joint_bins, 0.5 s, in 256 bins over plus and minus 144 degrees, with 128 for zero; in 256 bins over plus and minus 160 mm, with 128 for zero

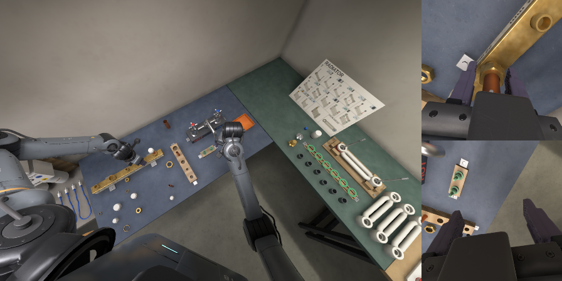R joints 19 -9 -37 84 17 -106 22, 462 33 231, 0 0 -100, 0 -100 0, 94. L joints 40 78 -99 96 -33 -14 -85, 241 492 76, 0 0 -100, 12 99 0, 46. Torso joints 637. Base. Head 22 69. Camera 212 21 944, 34 14 -93, 37 -93 0

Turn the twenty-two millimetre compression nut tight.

128 128 128 128 128 128 128 255 127 128 130 128 128 128 183 126 127 128 128 128 128 128
